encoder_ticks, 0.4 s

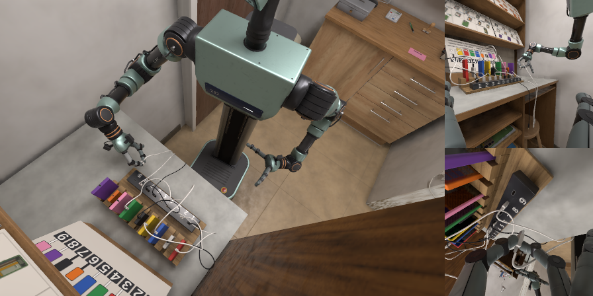R joints -2 41 113 77 -86 164, 425 -239 993, 13 62 -78, -79 -41 -46, 47, tips 0 -9 143, 12 104 128, -12 6 143. L joints -54 22 95 147 -76 -60, 165 169 947, 56 -80 20, -81 -58 -5, 126, tips 0 96 132, 12 -103 128, -12 -103 128. Torso joints 807. Base. Camera 596 125 1848, -43 -11 -90, -47 88 12
2025,2512,3338,2920,1069,3918,47,0,-9,143,12,104,128,-12,6,143,1434,2299,3133,3718,1185,1360,126,0,96,132,12,-103,128,-12,-103,128,807,0,0,2048

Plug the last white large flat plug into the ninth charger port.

2106,2407,3155,2846,1067,3872,33,0,3,137,12,104,128,-12,-9,137,1434,2299,3132,3718,1184,1359,126,0,96,132,12,-103,128,-12,-103,128,807,0,0,2048
